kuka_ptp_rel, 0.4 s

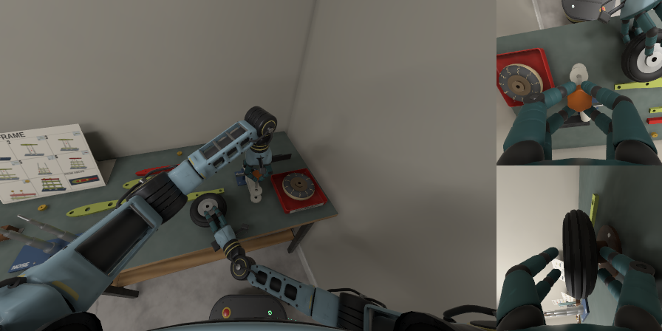R joints 6 6 -67 76 -97 -31 -68, 419 139 858, 81 57 -12, -10 -7 -99, 57, tips 18 -37 131, 19 37 131, -19 37 131, -19 -37 131. L joints 63 -3 -56 65 -131 106 150, 513 -33 1010, 0 0 -100, -9 100 0, 5, tips 20 10 129, 19 -12 130, -19 -12 129, -19 13 130. Torso joints 784. Base. Head 0 48. Camera 133 0 1482, 67 0 -74, 0 -100 0

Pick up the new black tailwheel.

R: GRIP(45.9)
R: SET_thumb({thumb_x 0.0, thumb_y 6.9, thumb_z 0.0})
R: SET_index({index_x 0.0, index_y -6.3, index_z -0.3})
R: SET_middle({middle_x 0.0, middle_y -6.8, middle_z 0.0})
R: SET_ring({ring_x 0.0, ring_y 6.8, ring_z 0.0})
L: GRIP(0.0)
